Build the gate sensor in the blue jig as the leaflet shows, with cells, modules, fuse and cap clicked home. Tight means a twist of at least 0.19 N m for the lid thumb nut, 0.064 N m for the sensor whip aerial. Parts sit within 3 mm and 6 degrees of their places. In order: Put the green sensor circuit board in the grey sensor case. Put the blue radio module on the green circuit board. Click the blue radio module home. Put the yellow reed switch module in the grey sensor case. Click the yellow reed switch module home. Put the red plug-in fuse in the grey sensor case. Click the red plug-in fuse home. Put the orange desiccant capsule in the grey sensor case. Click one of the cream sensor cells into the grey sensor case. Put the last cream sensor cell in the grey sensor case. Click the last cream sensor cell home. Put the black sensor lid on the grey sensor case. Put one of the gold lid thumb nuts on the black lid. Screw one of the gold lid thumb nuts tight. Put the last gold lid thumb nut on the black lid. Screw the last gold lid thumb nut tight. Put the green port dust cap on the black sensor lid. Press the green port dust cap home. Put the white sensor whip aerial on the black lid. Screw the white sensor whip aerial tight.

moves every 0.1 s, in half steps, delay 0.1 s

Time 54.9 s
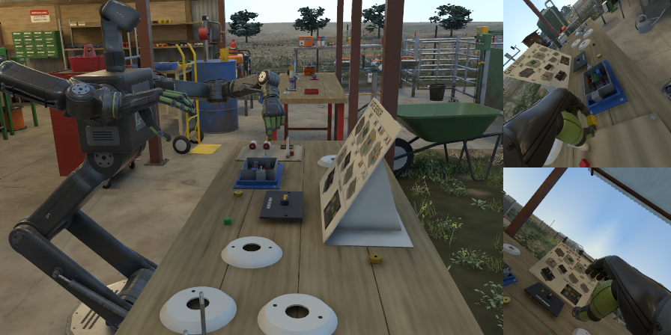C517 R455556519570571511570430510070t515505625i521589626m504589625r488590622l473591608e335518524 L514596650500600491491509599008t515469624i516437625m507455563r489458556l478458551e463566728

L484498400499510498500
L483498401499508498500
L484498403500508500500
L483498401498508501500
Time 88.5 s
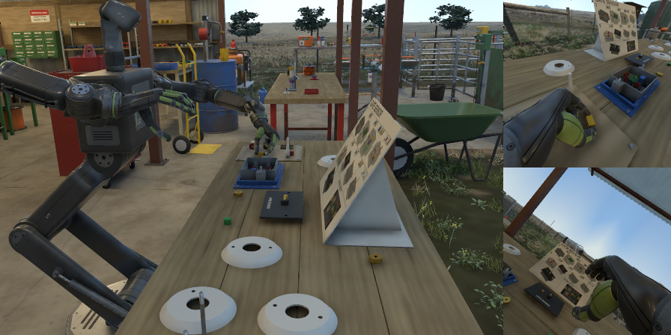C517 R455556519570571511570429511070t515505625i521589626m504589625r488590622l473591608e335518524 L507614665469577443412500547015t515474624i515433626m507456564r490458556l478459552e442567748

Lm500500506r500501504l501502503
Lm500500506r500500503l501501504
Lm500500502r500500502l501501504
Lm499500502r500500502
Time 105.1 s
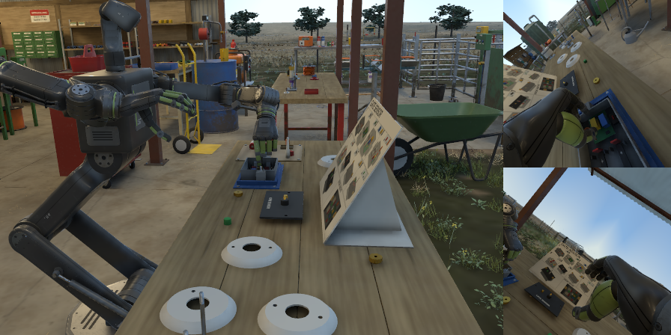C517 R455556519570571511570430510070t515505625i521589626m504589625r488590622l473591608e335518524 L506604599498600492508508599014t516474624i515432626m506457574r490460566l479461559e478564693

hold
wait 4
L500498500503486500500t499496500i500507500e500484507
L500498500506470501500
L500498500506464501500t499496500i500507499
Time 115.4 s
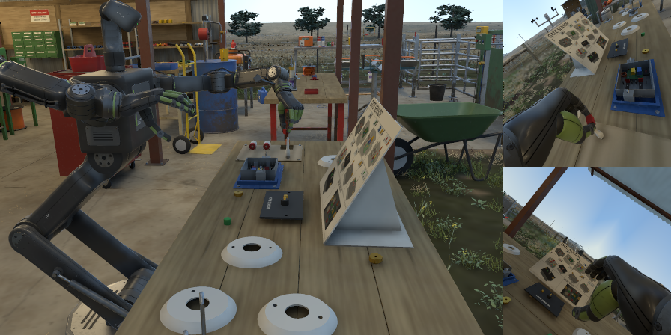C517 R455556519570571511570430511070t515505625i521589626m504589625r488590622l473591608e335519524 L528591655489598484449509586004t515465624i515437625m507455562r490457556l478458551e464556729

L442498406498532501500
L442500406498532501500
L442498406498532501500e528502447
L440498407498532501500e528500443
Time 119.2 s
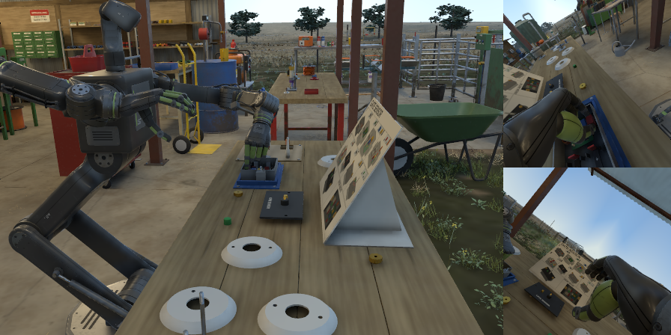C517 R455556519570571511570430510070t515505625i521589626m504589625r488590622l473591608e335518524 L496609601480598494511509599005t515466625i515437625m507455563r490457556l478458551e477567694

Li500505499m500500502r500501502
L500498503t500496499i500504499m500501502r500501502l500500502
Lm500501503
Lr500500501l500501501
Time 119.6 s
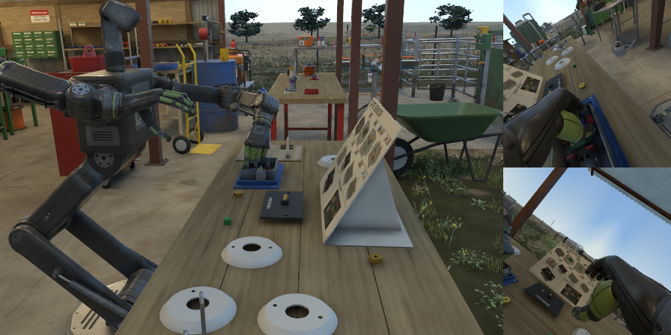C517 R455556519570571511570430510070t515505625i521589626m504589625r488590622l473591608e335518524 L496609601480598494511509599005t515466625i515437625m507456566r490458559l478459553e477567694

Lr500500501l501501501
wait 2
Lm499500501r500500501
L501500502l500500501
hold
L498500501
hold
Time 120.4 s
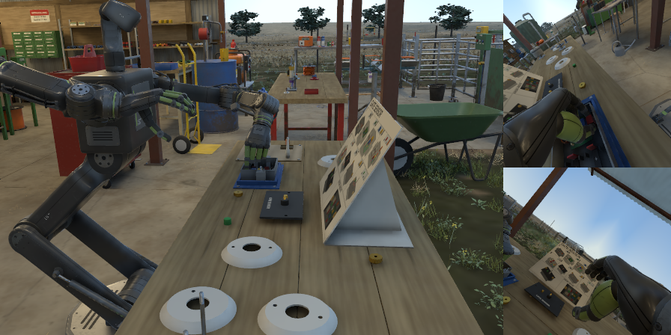C517 R455556519570571511570430510070t515505625i521589626m504589625r488590622l473591608e335518524 L496609601480598494511509599005t515466625i515437625m506457568r490458561l478460555e477567694

hold
hold
L501500502
hold
L500500503
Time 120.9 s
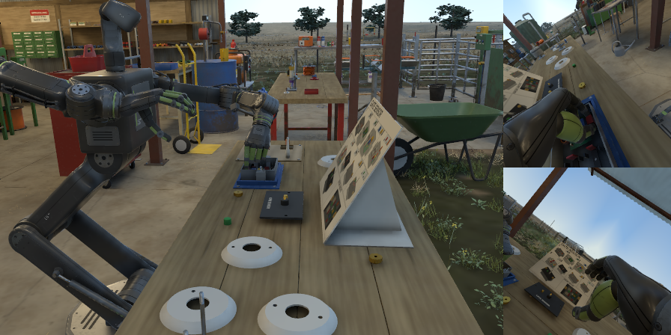C517 R455556519570571511570430510070t515505625i521589626m504589625r488590622l473591608e335518524 L496609601481598494511509599005t515466625i515437625m506457568r490458561l478460555e477567694

hold
hold
hold
hold
hold
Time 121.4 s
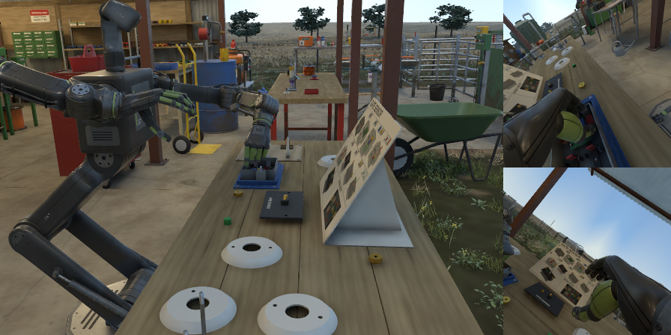C517 R455556519570571511570430510070t515505625i521589626m504589625r488590622l473591608e335518524 L496610601480598494511509599005t515466625i515437625m506457568r490458561l478460555e477567694

L500502503
hold
hold
hold
hold
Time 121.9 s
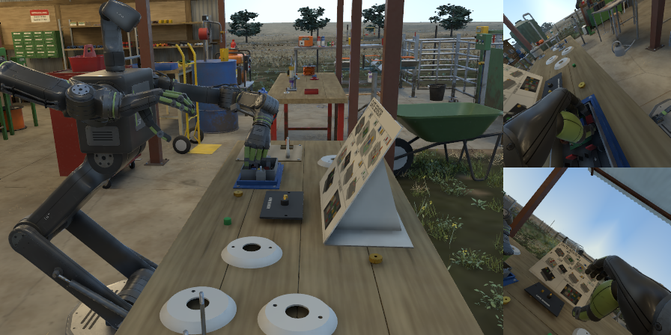C517 R455556519570571511570430510070t515505625i521589626m504589625r488590622l473591608e335518524 L496610601481598494511509599005t515466625i515437625m506457568r490458561l478460555e477567694

hold
L500500500
L500498500
hold
hold
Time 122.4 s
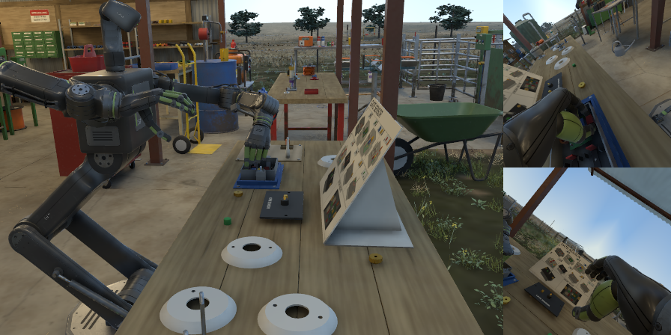C517 R455556519570571511570430510070t515505625i521589626m504589625r488590622l473591608e335518524 L496610601480598494511509599005t515466625i515437625m506457568r490458561l478460555e477567694

hold
hold
hold
hold
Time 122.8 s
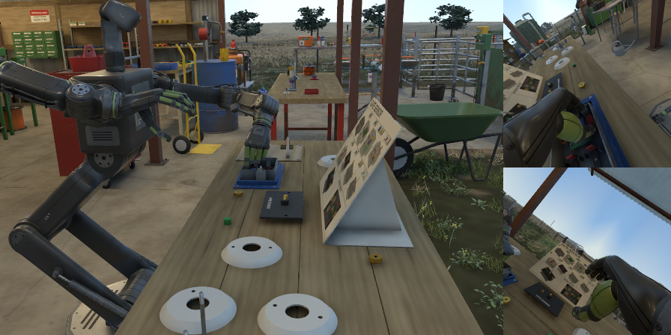C517 R455556519570571511570430510070t515505625i521589626m504589625r488590622l473591608e335518524 L496610601480598494511509599005t515466625i515437625m506457568r490458561l478460555e477567694

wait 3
Lt500498500i500502500
Lt500499500i500501500
Lt500502500i500498500
Lt500504500i500496500
hold
Lt500505500i500498500m500500501r500500501l500500501
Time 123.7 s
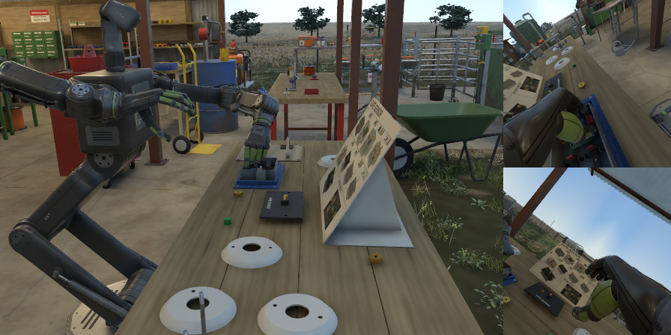C517 R455556519570571511570430510070t515505625i521589626m504589625r488590622l473591608e335518524 L496610601480598494511509599010t515470625i515433625m506456568r490458561l478460555e477567694

Li500501500m500500502r500501503l500500502
Lm500501503r500502503
Lm500501504r500501503
Lr500500502l501500502
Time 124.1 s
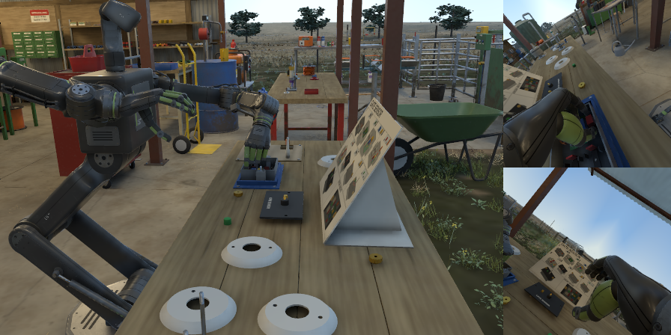C517 R455556519570571511570430510070t515505625i521589626m504589625r488590622l473591608e335518524 L496610601480598494511509599012t515473625i515434626m506457571r490460564l478460557e477567694

Lr500500502
Lm500499502
Ll500501501
L500492503
L500484503
L501476502
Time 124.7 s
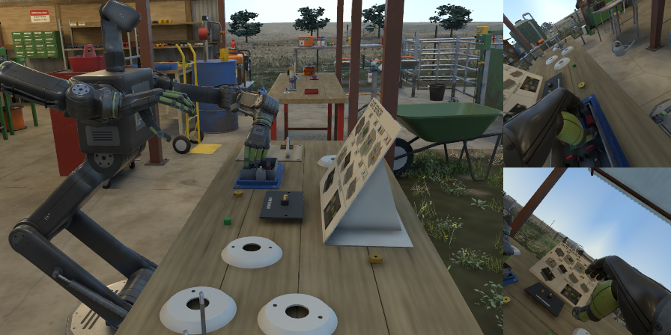C517 R455556519570571511570430510070t515505625i521589626m504589625r488590622l473591608e335518524 L496609601480598494511509599013t515473625i515434626m506457574r490460566l478461559e478566694

L501474502
L498480501
L498490501
hold
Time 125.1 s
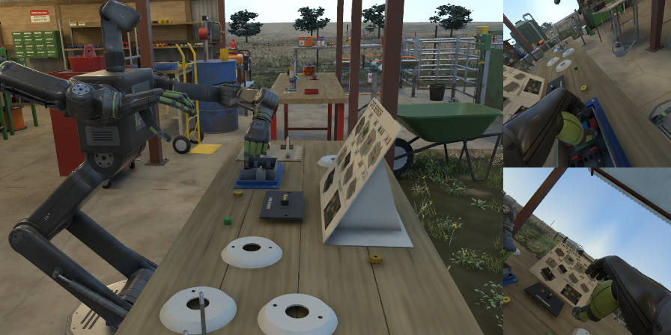C517 R455556519570571511570430510070t515505625i521589626m504589625r488590622l473591608e335518524 L496605601481598494511509599013t515473625i515434626m506457574r490460566l478461559e478565694

hold
hold
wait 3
L498498501502486496500t500493500i500505500
L498498501507472493500
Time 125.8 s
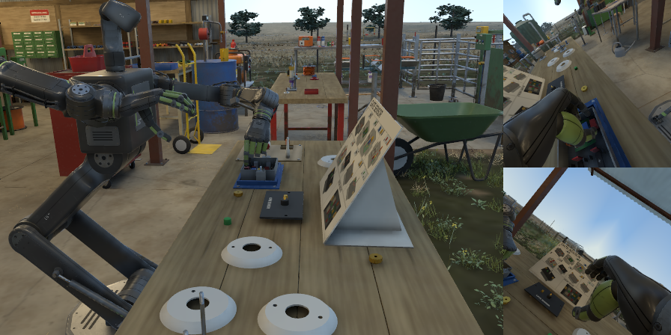C517 R455556519570571511570430510070t515505625i521589626m504589625r488590622l473591608e335518524 L496604601480598494511509599013t515473625i515434626m506457574r490460566l478461559e478565694

L498498501509466491500t500493500i500506500
L499500498509468491500t500494500i500506500e501464514
L499500498509468491500t500494500i500506500
L499498498509468491500t500494500i501506500
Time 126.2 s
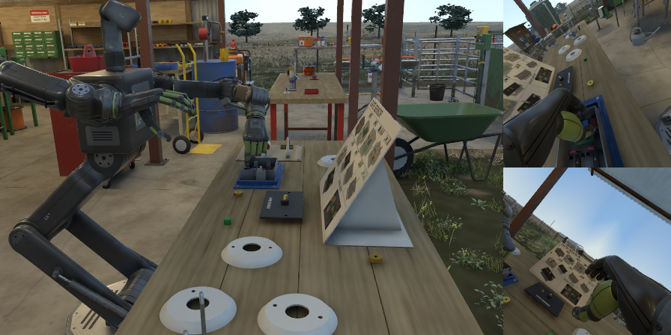C517 R455556519570571511570430510070t515505625i521589626m504589625r488590622l473591608e335518524 L496605601487599496489503599002t515465625i516440626m506457574r490460566l478461559e478559697

L496500498507466493500t500494500i501506500
L496500498506466491500t500497499
L499500498509468491500t501493498i501506498m500500499r500500499
L499498498509470491500t501488496i502511496m500500497r500500497l501499498
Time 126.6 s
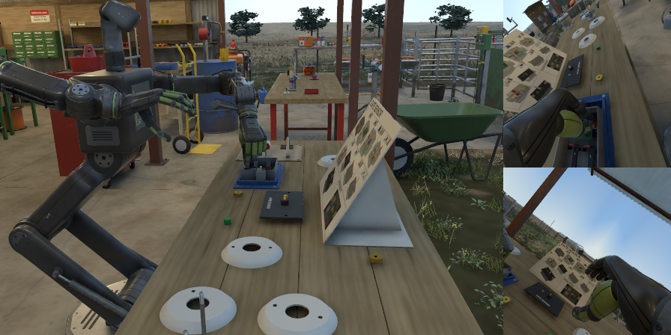C517 R455556519570571511570430510070t515505625i521589626m504589625r488590622l473591608e335518524 L496605600495600499465499594000t515459625i516446626m506457574r490460566l478461559e478552698

L500502500504480495500l501499497
L501506502t500494498i500505498m500500497r500500497
L500510503t500495498i500504498m500500497r500500497l500500498
L500512503t500496498m500500497r500499498l500500498
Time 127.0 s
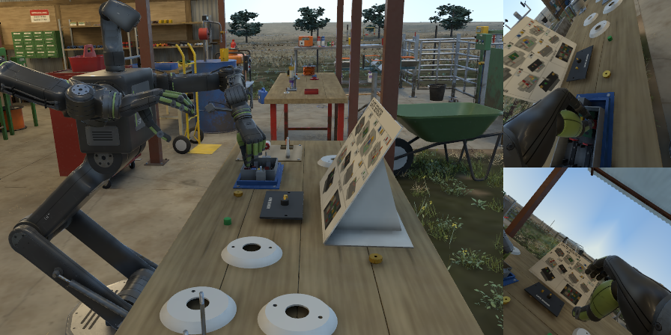C517 R455556519570571511570429510070t515505625i521589626m504589625r488590622l473591608e335518524 L496605600498600503452497588000t515457624i517447626m506457571r490460563l479460557e478550695

L498516504t501493498i501507498e500500500
L499518506t501489496i502512496m500499498r500499498l500499498e500502497
L501524504t502486495i503514495m500500497r500499498l500499498
L502530506r500499497l500499498
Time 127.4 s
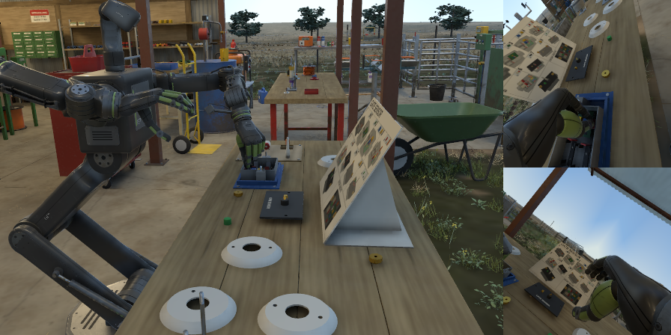C517 R455556519570571511570429510070t515505625i521589626m504589625r488590622l473591608e335518524 L496606600499600502452498588000t515457624i516446626m506456568r490459561l479460555e478550696

L500532507m500500497l500499498
L501536509t501488496r500499498l500499498
Lm500499498r500499498
Li500515494
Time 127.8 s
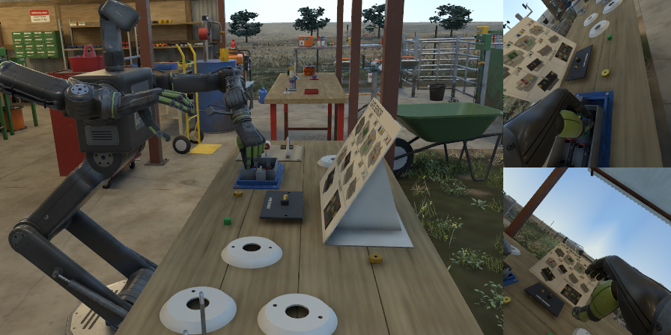C517 R454556519570571511570429511070t515505625i521589626m504589625r488590622l473591608e335518524 L496608600499600501452499588000t515455623i519446626m506456564r490458558l478458552e478551696

Lm500499499
hold
hold
L501492509i503515494
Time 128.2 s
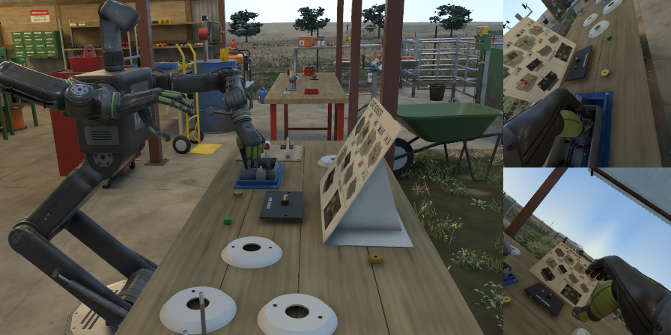C517 R454556519570571511570429510070t515505625i521589626m504589625r488590622l473591608e335519524 L496608600499600501452499588000t514454623i516446626m506455563r490458556l478458551e478551696

L503456515504500502500t502497498i502508496m500500502r500500502l501501501
L514436537500504500500t501511501i500496499m500501503r500502506l500501503
L523444565499506498500t501519501i498486500m500501509r500502505l501503506
L533468587500508500500t501518500i498485500m500501506r500502507l501502506e478488575
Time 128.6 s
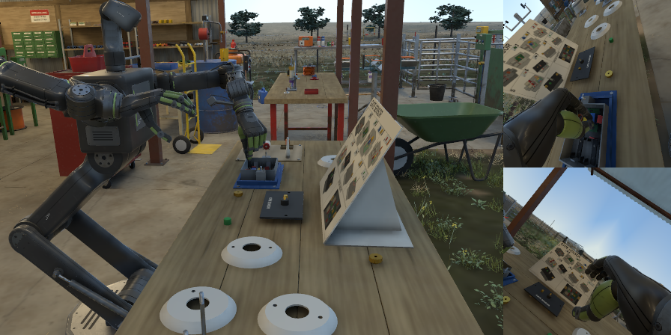C517 R455556519570571511570430510070t515505625i521589626m504589625r488590622l473591608e335518524 L498599605498600503454497589000t515459624i517445625m506455565r490459560l478459553e478547699

L536488595500510500500t500513500m500500503
L540498597500510500500m500500502r500499503l500500502
L539500595500510500500m500500502r500500502l500500502
L540500597500508500500
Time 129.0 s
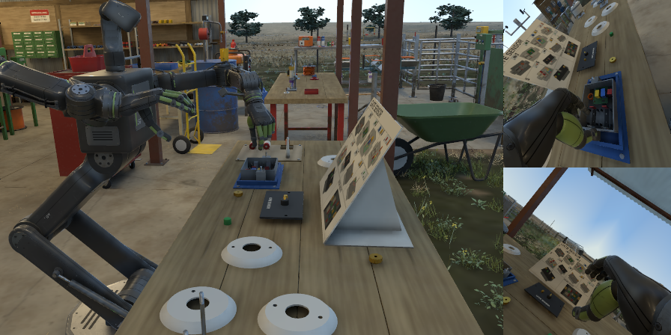C517 R455556519570571511570429510070t515505625i521589626m504589625r488590622l473591608e335518524 L505596626499600502460498591017t515475624i515431625m506456571r490460565l479461559e472547715

L539500598498510501500m500500502e467508556
L539500598500510500500e468508551
L540498597499510498500m500500502e468514545
L539500595500510500500e473512534
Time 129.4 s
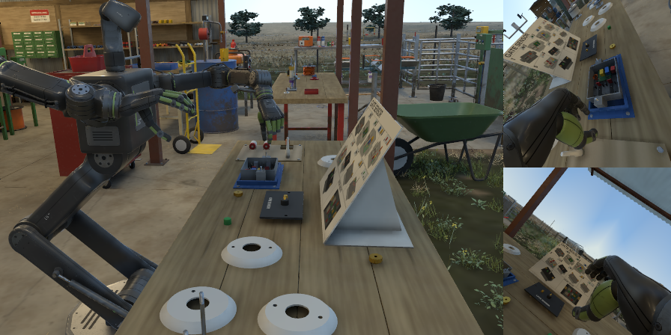C517 R455556519570571511570429510070t515505625i521589626m504589625r488590622l473591608e335518524 L513596647499600502466498594018t515476624i515431625m506456573r491460566l479461560e465550728

L539502598500510500500e477510529
L538500596500510500500
L540500597500510500500
L540500597500508500500
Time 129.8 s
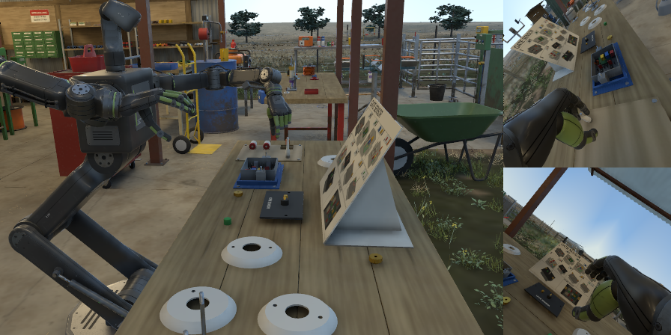C517 R455556519570571511570429511070t515505625i521589626m504589625r488590622l473591608e335518524 L522597670499600501474499596018t515476624i515431625m506456574r490460566l479461560e459553736

L539500595500508500500
L539500595500510500500
L538502593500510500500e509498491
L533516580499510498500e509500489
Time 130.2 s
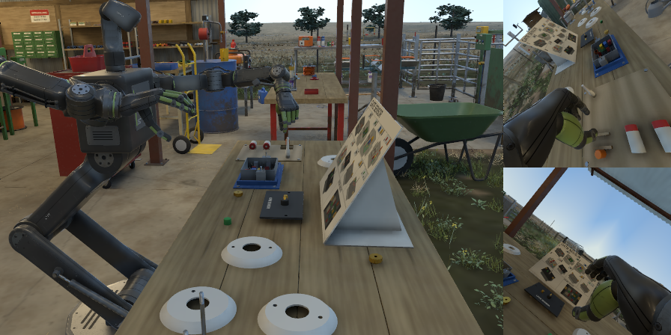C517 R455556519570571511570430511070t515505625i521589626m504589625r488590622l473591608e335518524 L530597691499600500480500598018t515476624i515431625m506456574r491460566l479461560e459554736

L525526558499510498500
L513520532
L504508512
hold
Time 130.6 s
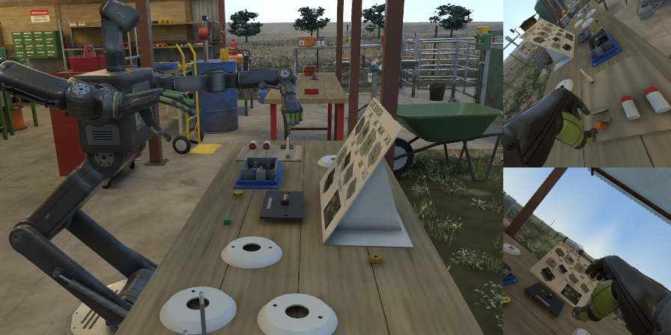C517 R455556519570571511570430511070t515505625i521589626m504589625r488590622l473591608e335518524 L533601700500600499485501599018t515476624i515431625m506456574r491460566l479461560e461556733

hold
hold
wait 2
L500522500500502500500
L500546500
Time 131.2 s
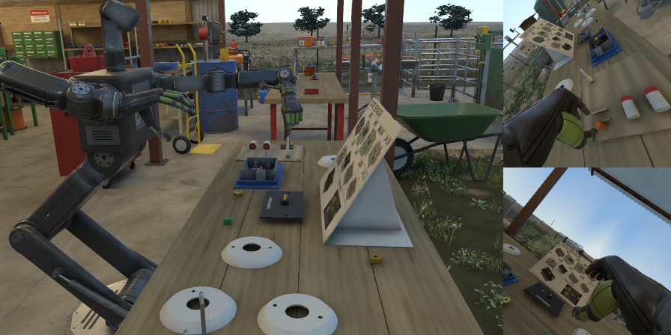C517 R455556519570571511570430511070t515505625i521589626m504589625r488590622l473591608e335518524 L533601700500600499485501599018t515476624i515431625m506456574r491460566l479461560e461556733

L499550498
L500536500
L500518500
hold
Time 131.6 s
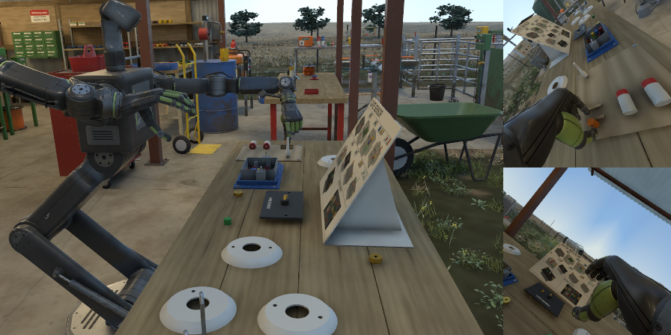C517 R455556519570571511570430511070t515505625i521589626m504589625r488590622l473591608e335518524 L533611700500600500485500599018t515476624i515431625m506456574r491460566l479461560e461560733

hold
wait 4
Lt500495500i500504500
hold
Li500504500
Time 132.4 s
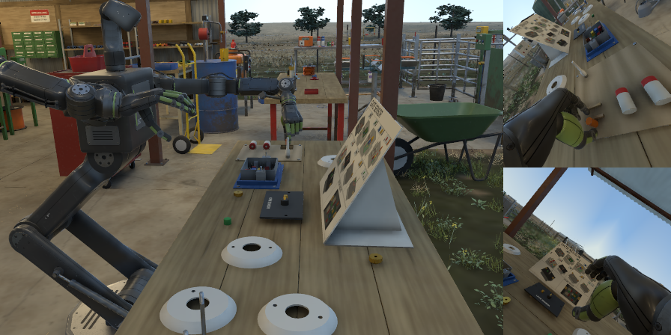C517 R455556519570571511570430511070t515505625i521589626m504589625r488590622l473591608e335518524 L533611700500600500485500599015t515474624i515432625m506456574r491460566l479461560e461560733

Lt500496500i500504500
Lt500496500i500504500
Li500504500
Lt500496500i500505500
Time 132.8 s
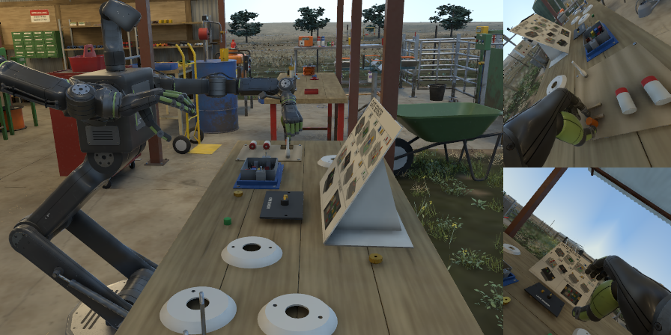C517 R455556519570571511570430511070t515505625i521589626m504589625r488590622l473591608e335518524 L533611700500600500485500599008t515470624i515436625m506456574r491460566l479461560e461560733

Lt500496500i501505500
Lt500501500i500503500
Lt501496499i501504499m500500499r500500499l500500499
Lt501490497i501508497m500500497r500500497l500500498
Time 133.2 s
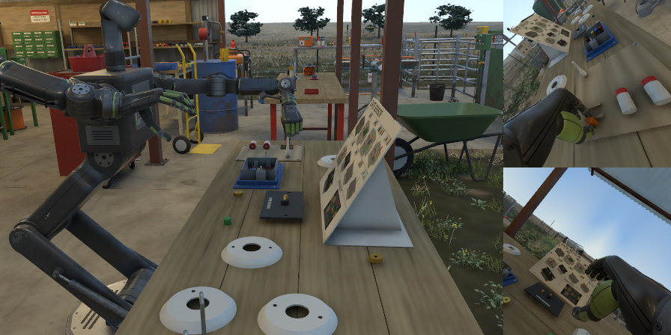C517 R455556519570571511570430511070t515505625i521589626m504589625r488590622l473591608e335518524 L533611700500600500485500599005t515468625i516440626m506456574r491460566l479461560e461560733

Lt501486496i502511496l501500497
Lm500500497r500500497
Lt501487496i502512496m500500497r500500497l501499497
Lm500500497
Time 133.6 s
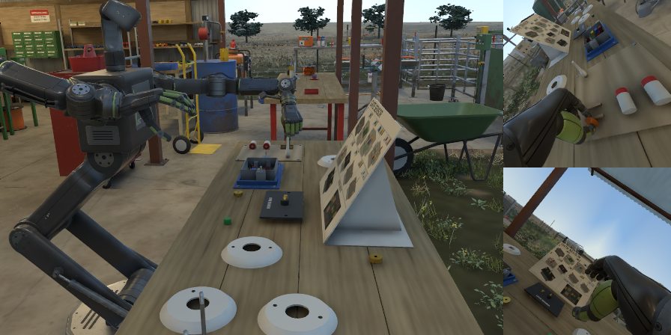C517 R455556519570571511570430511070t515505625i521589626m504589625r488590622l473591608e335518524 L533611700500600500485500599003t515467624i516441625m506456571r491460563l479461557e461560733

Lm500500497r500500497l500500498
Lm500500497r500500497l500500498
hold
Lm500500497r499499497l500499498
hold
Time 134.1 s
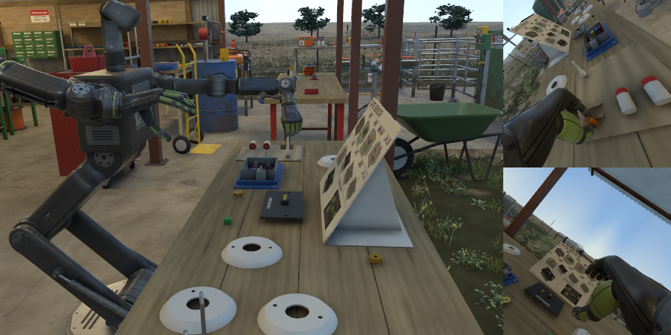C517 R455556519570571511570430511070t515505625i521589626m504589625r488590622l473591608e335518524 L533611700500600500485500599003t515466624i516441625m507456567r491460559l479460553e461560733

Lt502487496m500500497l500499498
hold
Lm500499498r500499499l500499499
L500490500
L500476500
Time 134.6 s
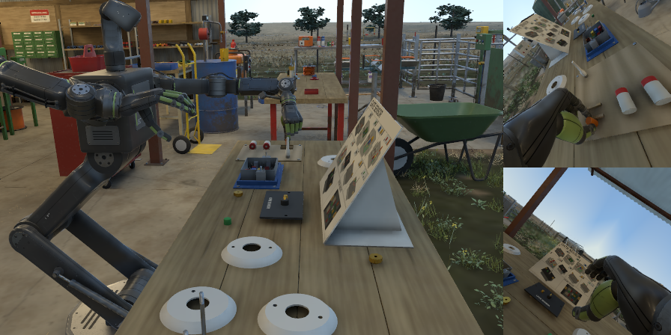C517 R455556519570571511570430511070t515505625i521589626m504589625r488590622l473591608e335518524 L533610700500600500485500599004t515466624i516441625m507455563r490459557l478459551e461560733

L500450500r500498499
L500422500
L497410490e503458500
L493416466501502502500
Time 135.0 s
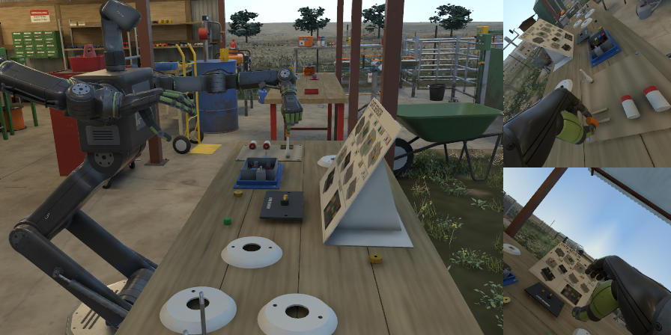C517 R455556519570571511570430511070t515505625i521589626m504589625r488590622l473591608e335518524 L533598699500600499485501599004t515466624i516441625m507455563r490457556l478458551e461556733

L488440439501504502500
L482472414500506500500
L480492401500506500500
L478500395500506500500e515496479
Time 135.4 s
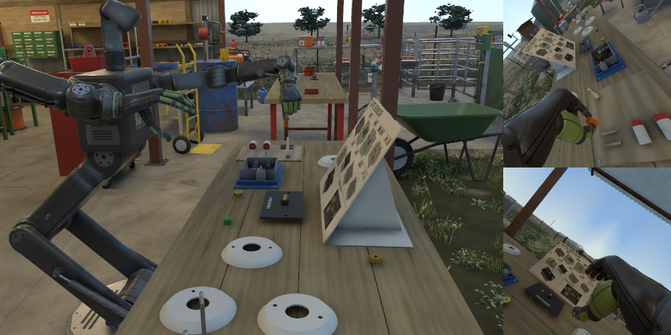C517 R455556519570571511570430510070t515505625i521589626m504589625r488590622l473591608e335518524 L530588685500600500489500599004t515466624i516441625m507455563r490457556l478458551e462551732

L479500396500506500500e520494473
L478498398498506501500e522498469
L478498398498506501500e521498465
L479500396498506501500e526496457
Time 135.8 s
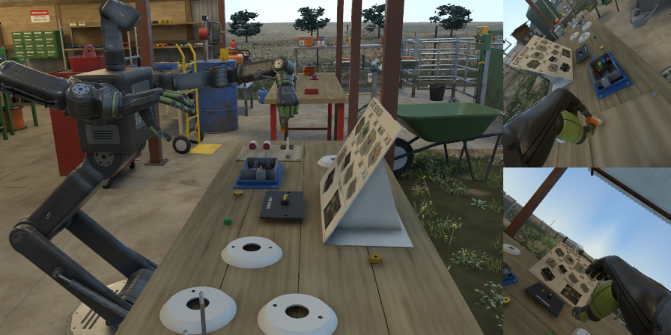C517 R455556519570571511570430510070t515505625i521589626m504589625r488590622l473591608e335518524 L526588662499600500493500600004t515466624i516441625m507455563r490457556l478458551e466550726

L478502398498506501500e528496450
L479496399499506498500
L479498399499506498500
L480496398498506501500
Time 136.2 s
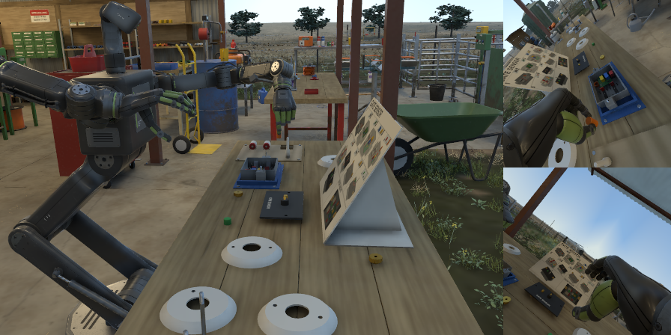C517 R455556519570571511570430510070t515505625i521589626m504589625r488590622l473591608e335519525 L522588639499600500498500600004t515466624i516441625m507455563r490457556l478458551e472549716

L480500398498506501500
L478500398498506501500e522492428
L477500400500506500500e518492425
L480498401499506498500e514494421
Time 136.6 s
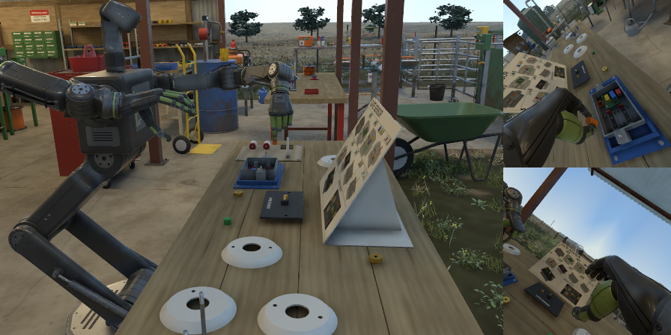C517 R455556519570571511570429510070t515505625i521589626m504589625r488590622l473591608e335518524 L518588614498600500503500600004t515466624i516441625m507455563r490457556l478458551e478548696

L481514412497506500500e510504429
L486530436497504500500
L491544464498504501500
L496552488
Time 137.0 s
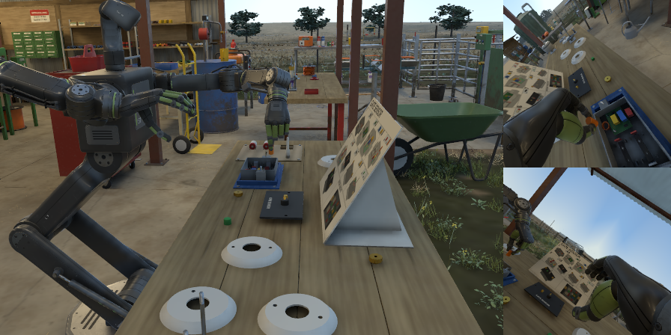C517 R455556519570571511570430510070t515505625i521589626m504589625r488590622l473591608e335518524 L515594599498600499507501600004t515466624i516441625m507455563r490457556l478458551e480551684

L499552498
L500550503499500498500
L498538501
L500518503
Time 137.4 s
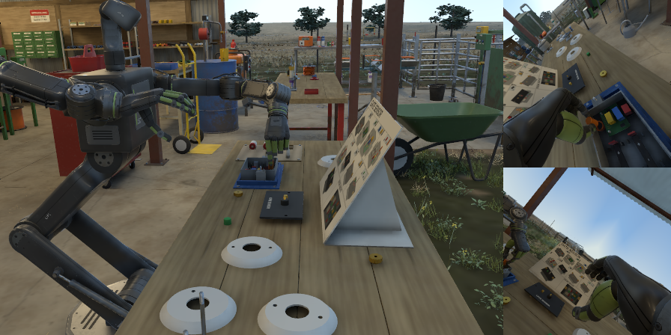C517 R455556519570571511570430510070t515505625i521589626m504589625r488590622l473591608e335518524 L515604598498600499507501600004t515466624i516441625m507455563r490457556l478458551e479556684

hold
hold
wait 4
L500504503
L501510504
